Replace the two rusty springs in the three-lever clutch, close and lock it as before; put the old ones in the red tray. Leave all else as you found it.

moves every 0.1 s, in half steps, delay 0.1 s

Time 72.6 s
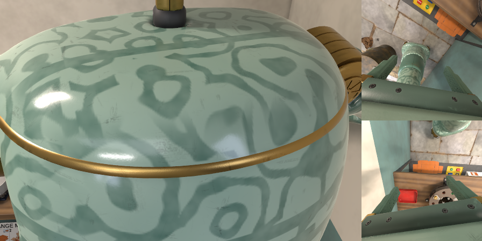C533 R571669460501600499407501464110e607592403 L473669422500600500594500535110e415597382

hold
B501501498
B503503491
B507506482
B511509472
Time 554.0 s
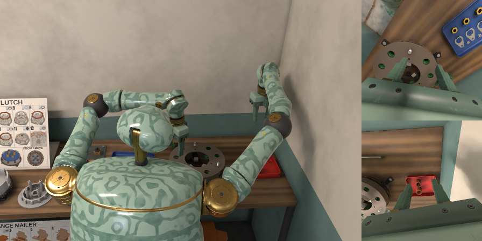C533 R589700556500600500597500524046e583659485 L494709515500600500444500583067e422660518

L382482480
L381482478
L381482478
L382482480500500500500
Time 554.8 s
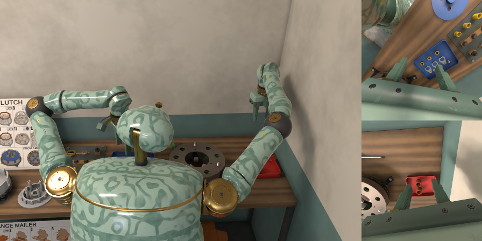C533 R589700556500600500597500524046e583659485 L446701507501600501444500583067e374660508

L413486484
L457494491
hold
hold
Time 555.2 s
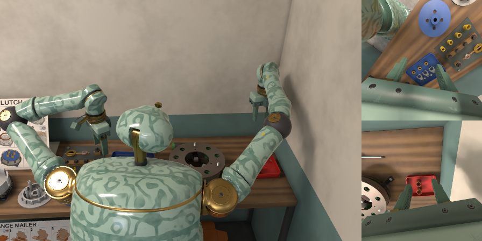C533 R589700556500600500597500524046e583659485 L428699503501600500444500583067e358663496

hold
hold
hold
L498498501
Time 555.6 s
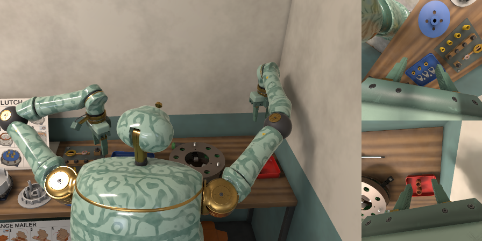C533 R589700556500600500597500524046e583659485 L428699503500600500444500583067e358662497

hold
hold
hold
B500501500
B498506497
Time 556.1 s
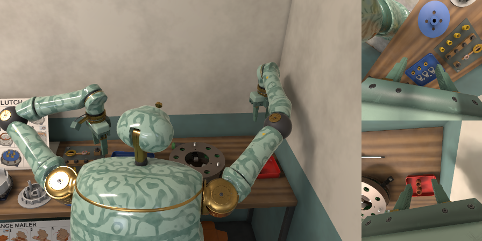C533 R589700556500600500597500524046e583659485 L428699504500600500444500583067e358662496

L499500498 B496516492
B494528487
B492538482
B490546478
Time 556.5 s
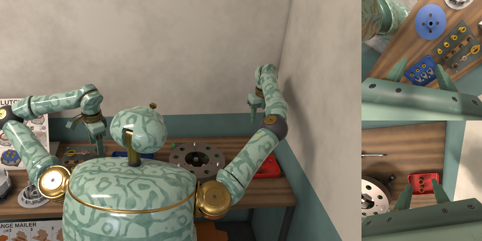C533 R585700552500600500598500521046e578659482 L422699504500600500446500584067e354662498

B488551476
B488554474
B488555474
B488553475
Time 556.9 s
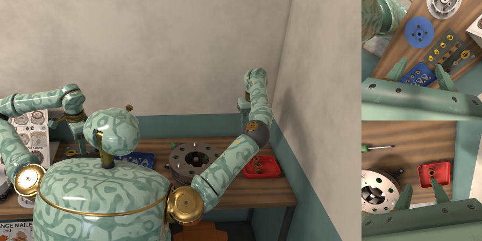C533 R573700540500600500599500514046e562659472 L407699504500600500452500588067e339662503

B489548477
B491541480
B493533484
B495523490
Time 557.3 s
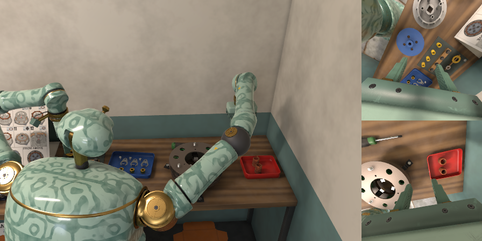C533 R561700531501600500600499508046e545659463 L393699506500600500458500591067e325662510

B497512495
hold
hold
hold
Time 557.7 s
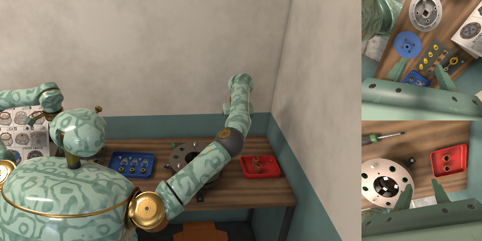C533 R558700530500600500600500506046e539659461 L390699507500600500459500591067e320662512

hold
R448508496500502500497
R399518493500504500500
R377520492500504500500
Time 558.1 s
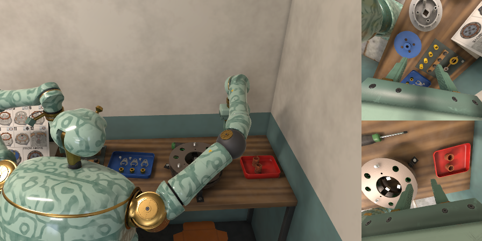C533 R552702529501600500600499506043e540659460 L391699507500600500459500591067e321662512

R375520492501506502497
R374522493499506503500
R373524491499506503500
R373522491
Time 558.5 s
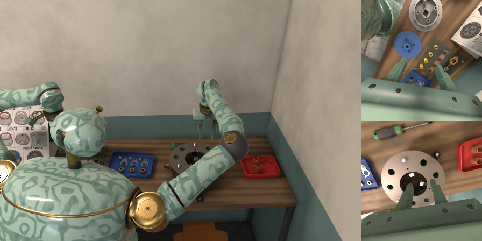C533 R523707528501600499600499501040e542660459 L391699507500600500459500591067e321662512

R373522491499504503495
R375522492499506503500
R375524492
R374522493500504500500
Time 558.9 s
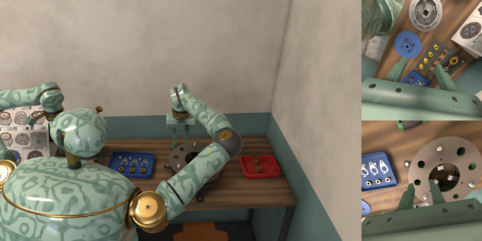C533 R500711526500600499600500498035e538661464 L390699507500600500459500591067e321662512

R373524491500506500496
R374528493499506503500
R382534492499504503500
R410556494501504502500
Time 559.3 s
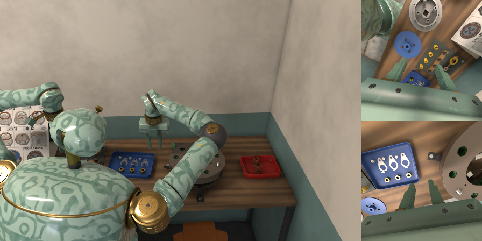C533 R474716525500600498600499495031e529663476 L390699507500600500459500591067e321662512

R441578494
R473592496
R491590497
R497558497
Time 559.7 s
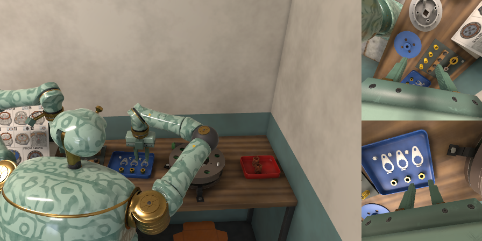C533 R464732524500600498600499493031e523671484 L390699507500600500459500591067e321662512

hold
hold
hold
hold
hold
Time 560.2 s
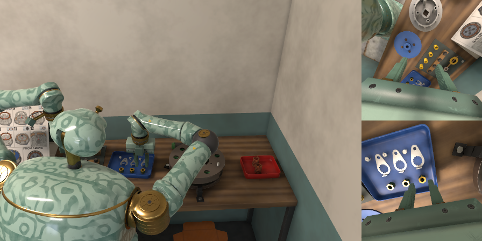C533 R463737523500600499600500493031e523676484 L390699507500600500459500591067e321662512

R502500499
R503500501
hold
hold
R499498498
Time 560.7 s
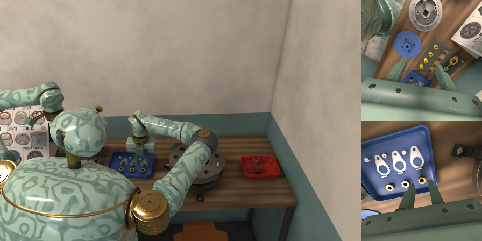C533 R464738524500600499600500493031e523676484 L390699507500600500459500591067e321662512

hold
R499510498
R502530499
R502542499498498501500
R502540499
R499526498
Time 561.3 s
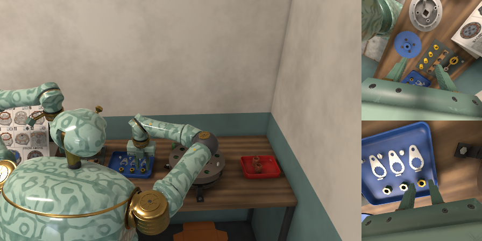C533 R464743524500600498600500494031e524679485 L390699507500600500459500591067e321662512

R499510498
hold
hold
R500500500502500499469
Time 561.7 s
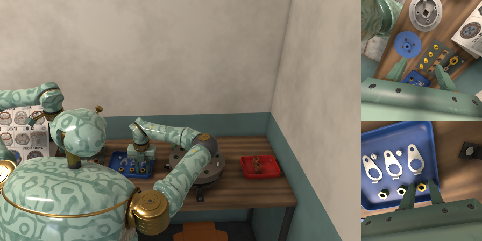C533 R464746523500600498600500494031e524681485 L390699507500600500459500591067e321662512

hold
hold
hold
R499488498
R499468498
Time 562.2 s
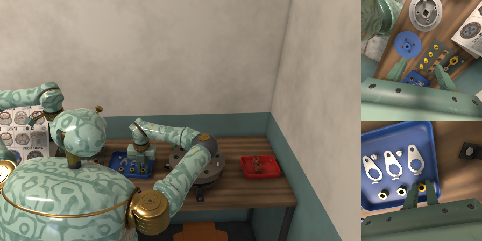C533 R464746524500600499600500494018e524681485 L390699507500600500459500591067e321662512

R500452500
R500446500
R499458498
R499478498
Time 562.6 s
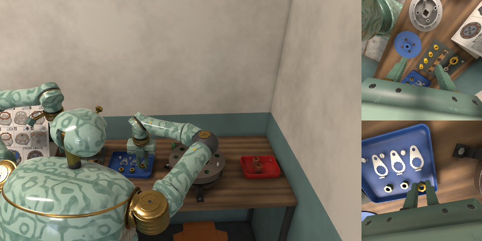C533 R464738524500600499600500494018e524676484 L390699507500600500459500591067e321662512

hold
hold
R500448500500460500500
R505400503500420500500
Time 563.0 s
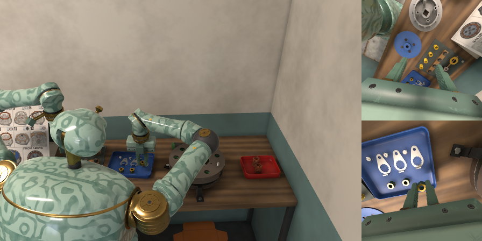C533 R464736524500600498600500494018e523675484 L390699507500600500459500591067e321662512

R521388506500396500500
R544410513498392501500
R578444525498392501500
R604470534500394500500
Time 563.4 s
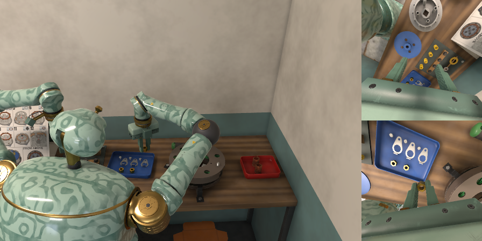C533 R469716525500600499582501557018e523661479 L390699507500600500459500591067e321662512

R617488537500396500500
R617492537500398500500
R617494537500400500500
R618494539502400499500
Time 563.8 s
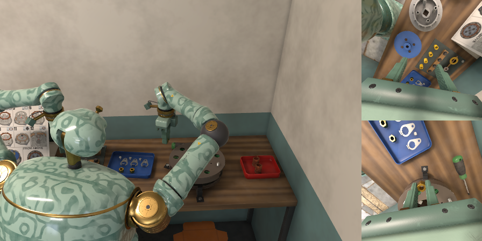C533 R491712533499600498521502598018e529659473 L391699507500600500459500591067e321662512

R618494539502400499500
R610494535501406497500
R571498523501440497500
R526500508499476498500
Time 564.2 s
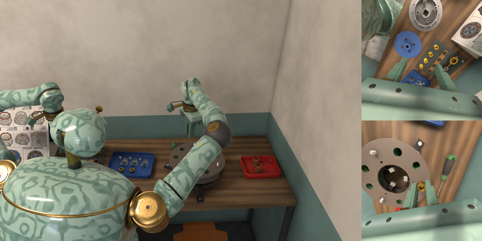C533 R515711541499600498453501588018e531659471 L391699507500600500459500591067e321662512

hold
hold
hold
hold
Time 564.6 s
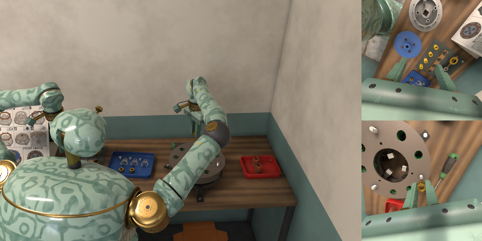C533 R519711542499600498444501583018e530659472 L390699507500600500459500591067e321662512

R499514498502500499500
R499530496
R499538496
R499536498
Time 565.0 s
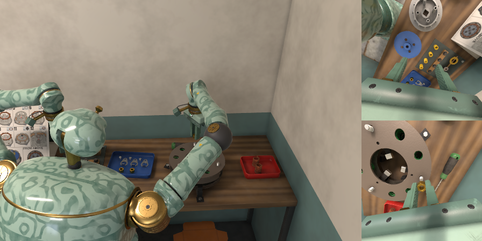C533 R519715542500600499444501583018e532661472 L390699507500600500459500591067e321662512

R499520498
hold
R499498498
hold
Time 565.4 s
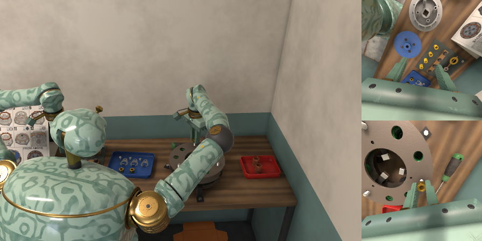C533 R519719542500600499444501583018e533663472 L390699507500600500459500591067e321662512

R499500498
R499502498
R499504498
R499508498
R499512498
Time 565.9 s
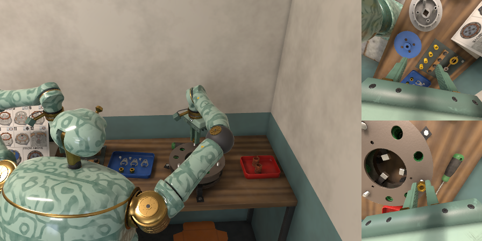C533 R519720542500600499444501583018e533663472 L390699507500600500459500591067e321662512

R499512498
R499510498
R499506498
hold
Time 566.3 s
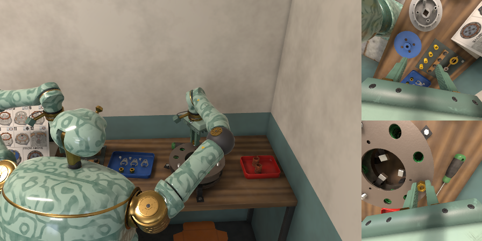C533 R519722542500600499444501583018e534665472 L391699507500600500459500591067e321662512

hold
hold
R497500499501550502500
R498500501501600502500
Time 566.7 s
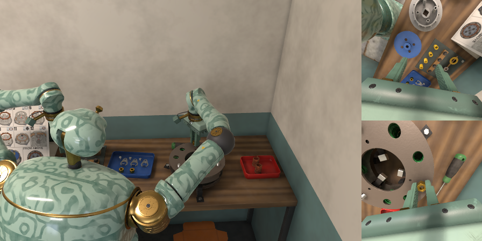C533 R519723542500600499447501585018e534665472 L391699507500600500459500591067e321662512

R498500501501622502500
R500500500501624502500
R499500498501626502500
R499500498501624502500
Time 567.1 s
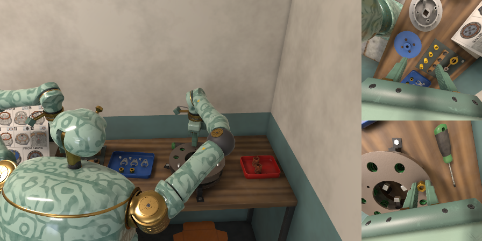C533 R519723542500600499531501595018e534666472 L390699507500600500459500591067e321662512

R497500499501624502500
R497500499500624500500
R497500499500624500500
R497500499501624502500
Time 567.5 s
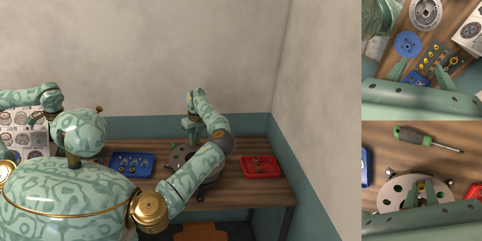C533 R519723542500600499593501536018e535668472 L391699507500600500459500591067e321662512

R497500499500624500500
R497500499500624500500
R497500499500624500500
R497500499500624500500
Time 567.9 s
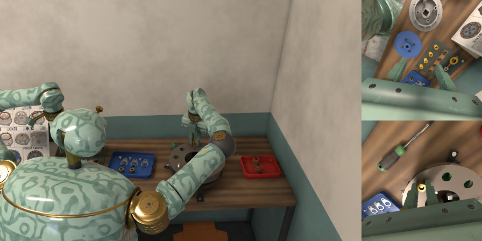C533 R519723542499600499586500449018e535670472 L391699507500600500459500591067e321662512

R497500499500624500500
R497500499500624500500
R497500499500624500500
R497500499500624500500
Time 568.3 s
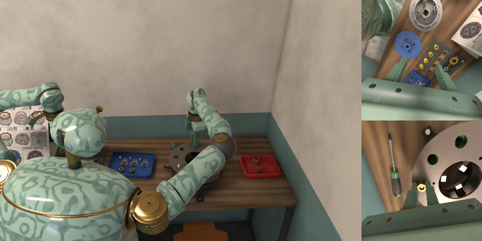C533 R519723542499600499514499401018e536672472 L391699507500600500459500591067e321662512

R497500499500624500500
R497500499500624500500
R497500499500624500500
R497500499500622500500
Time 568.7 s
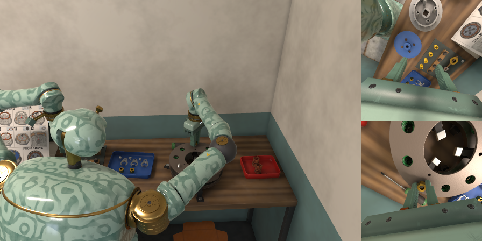C533 R519723542500600499424499435018e537675473 L391699507500600500459500591067e321662512

R498500501500606500500
R498500501500582500512
R498500501500548500500
R498500501500512500500
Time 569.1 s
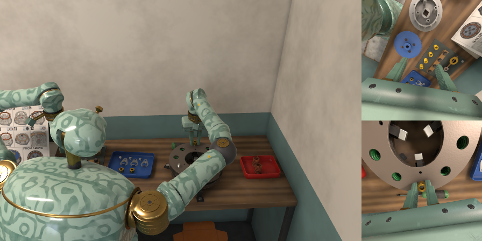C533 R519723542500600499401500490018e537677473 L391699507500600500459500591067e321662512

R498500501500456500500
R498500501500404500500
R498500501500378500500
R500498500500374500500
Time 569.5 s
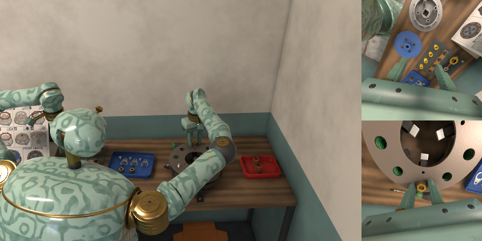C533 R519723542500600499414499450030e537676473 L390699507500600500459500591067e321662512

R499496498500376500500
R499498498500376500500
R499498498500376500500
R500498500500376500500
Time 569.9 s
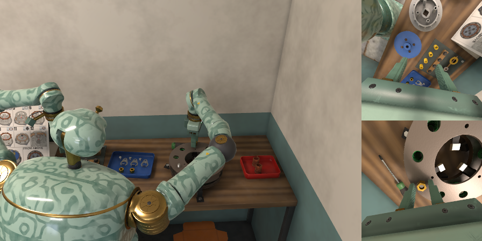C533 R518723542499600499486499401030e536673473 L390699507500600500459500591067e321662512

R500498500502376499500
R499500498502376499500
R501498497500376500500
R499498498500376500500
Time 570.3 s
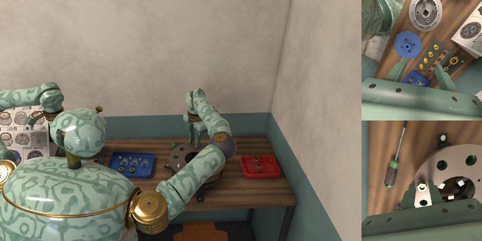C533 R518723542499600499569500427030e536671472 L390699507500600500459500591067e321662512

R499498498500376500500
R499498498500376500500
R500498500500376500500
R500500500500376500500
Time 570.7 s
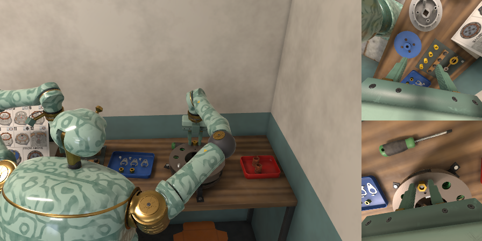C533 R519723542499600499600501508030e535669472 L390699507500600500459500591067e321662512

R500500500500376500500
R499498498500376500500
R499498498500376500500
R499498498501376502500
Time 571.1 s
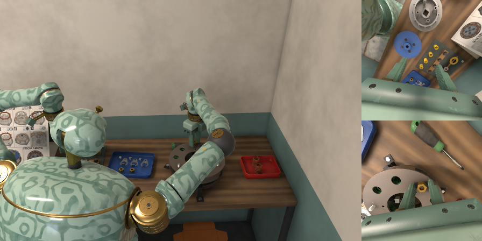C533 R519723542500600499556501583030e535667472 L390699507500600500459500591067e321662512

R500498500501376502500
R502498499500376500500
R499498498500376500500
R499498498500384500500
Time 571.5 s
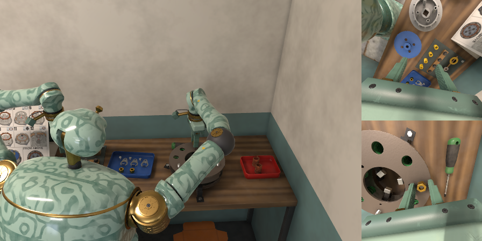C533 R519723542499600499459501591030e534665472 L390699507500600500459500591067e321662512

R499500498500424500500
hold
hold
hold
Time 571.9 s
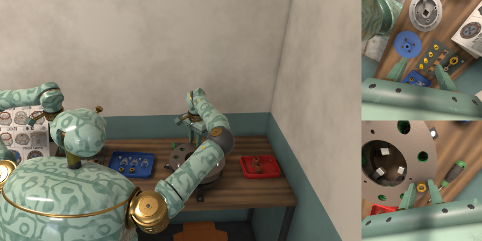C533 R519723542499600499431500573030e534665472 L390699507500600500459500591067e321662512

R500496500500492500470
hold
R500496500502534499500
R500496500502586499500
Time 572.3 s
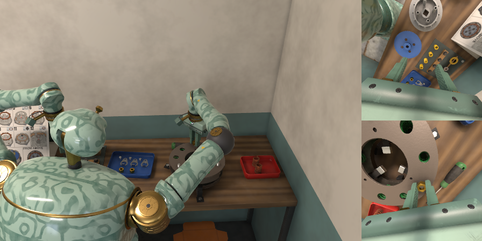C533 R519723542499600498431501572018e534665472 L391699507500600500459500591067e321662512

R500496500500614500500
R500496500500620500500
R500496500502620499500
R500496500500620500500
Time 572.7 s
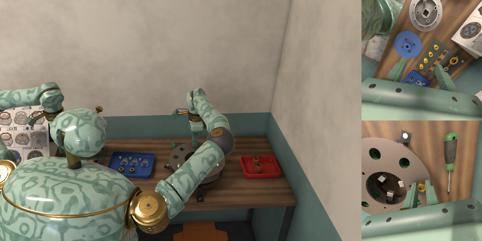C533 R519723542499600499504501600018e534666472 L390699507500600500459500591067e321662512

R500496500500620500500
R499496498500618500500
R499496498500618500500
R499496498500620500500
